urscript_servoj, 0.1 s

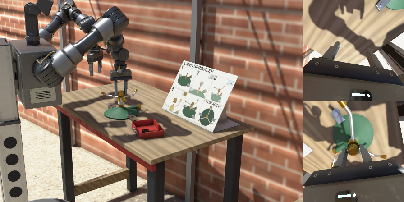R joints 127 3 -128 108 -46 26 -67, 477 -64 965, 0 0 -100, -98 18 0, 39. L joints 127 32 -111 127 -71 24 134, 427 211 1016, 0 0 -100, -76 -65 0, 81. Torso joints 675. Base. Camera -283 -2043 1619, 41 86 -32, 90 -43 0
servoj([2.2205, 0.0511, -2.2287, 1.8799, -0.8070, 0.4507, -1.1719]) # right
rq_move(164) # right
servoj([2.2148, 0.5510, -1.9455, 2.2112, -1.2310, 0.4196, 2.3388]) # left
rq_move(67) # left
set_torso([0.675])
set_base([0.000, 0.000, 0.0000])

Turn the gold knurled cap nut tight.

servoj([2.2311, 0.0439, -2.2458, 1.8811, -0.7849, 0.4546, -1.7682]) # right
servoj([2.2148, 0.5515, -1.9458, 2.2103, -1.2313, 0.4193, 2.3375]) # left
set_base([0.000, 0.000, -0.0001])
